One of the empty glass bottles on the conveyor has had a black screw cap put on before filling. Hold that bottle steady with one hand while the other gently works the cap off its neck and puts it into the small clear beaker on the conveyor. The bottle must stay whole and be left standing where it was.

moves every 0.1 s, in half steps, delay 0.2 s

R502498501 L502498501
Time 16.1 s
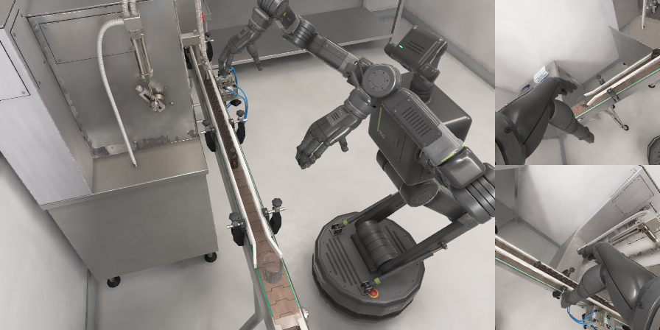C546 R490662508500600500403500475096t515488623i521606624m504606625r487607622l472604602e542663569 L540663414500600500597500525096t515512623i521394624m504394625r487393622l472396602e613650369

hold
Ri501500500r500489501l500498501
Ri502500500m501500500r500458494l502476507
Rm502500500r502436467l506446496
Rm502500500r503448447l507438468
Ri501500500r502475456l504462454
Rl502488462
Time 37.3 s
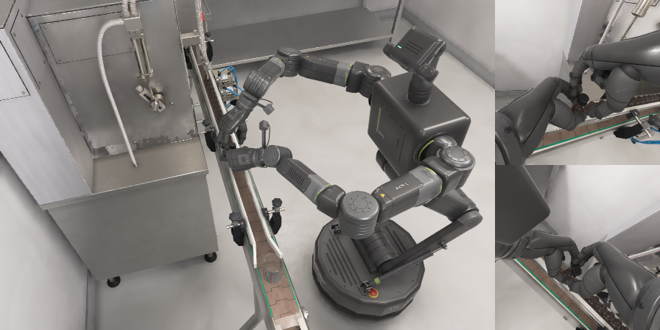C546 R481720486500600499409500459036t515523624i524571625m507576625r490541564l478539559e533691567 L480729486480559578597500525024t516471624i523433625m506431625r490457556l478458551e565699393

R500496500500520500500m500496500
R502496501500514500500r500499501
hold
R502498501i500502500
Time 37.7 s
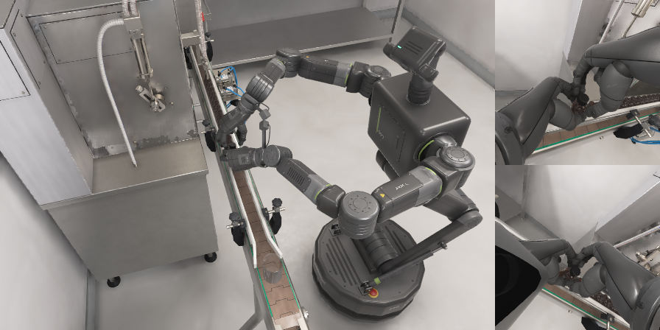C546 R480720486500600499404500473034t515523624i524570625m507572625r490541565l479539559e532690565 L480729486480559578597500525024t516471624i523433625m506430625r490457556l478458551e564700393

hold
Lt504463483
Ri500502500
Rt500502500i500499500m500497500
R501498496t500507500i500493500m500492500
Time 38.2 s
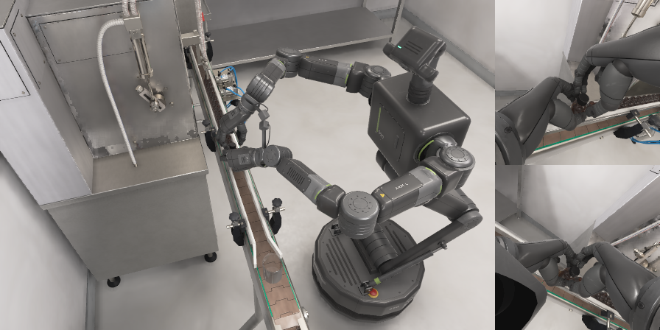C546 R480720486500600500403500475034t515523624i524570625m507572625r490540566l479539559e532690565 L480729486480559578597500525024t516471624i523433625m506430625r490457556l478458551e564700393

Rt501503500i500499500m500499500
R501498496t501515497i499494499m499494498r500500498l500500499
R501496496t500502500i500498500m500496500r499500500l500500501
Rt500502501i500497501r500500501l500500501
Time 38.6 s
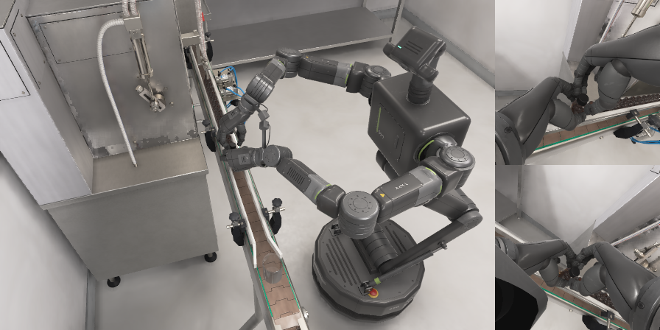C546 R480720486500600500403500475025t515527624i524567625m507567625r490540566l479539559e532690565 L480729486480559578597500525024t516471624i523433625m506430625r490457556l478458551e564700393

Rt500495501i501503501m500497501r500500501l500500501
Rt501508498i500497499m500497499l500500499
Rt502522492i499490496m499491495r500500497l500500497
Rl501500497
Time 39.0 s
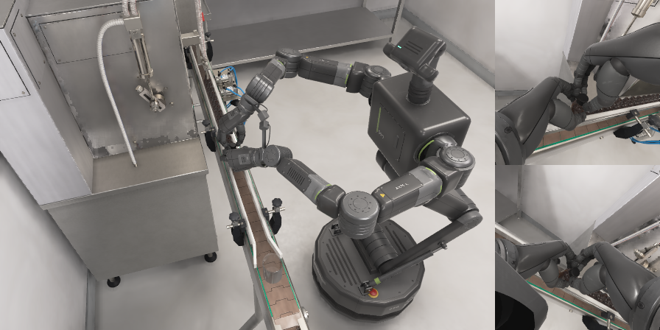C546 R480720486500600500403500475020t515529624i524566626m506563625r490540566l479539560e532690564 L480729486480559578597500525024t516471624i523433625m506430625r490457556l478458551e565700393

Rt501514495i499494498m500494497r500500497
Rt502517494i498493498m500493497r500500497l501501497
Rt502522492i498490497m500491496r500500497
Rr500500497
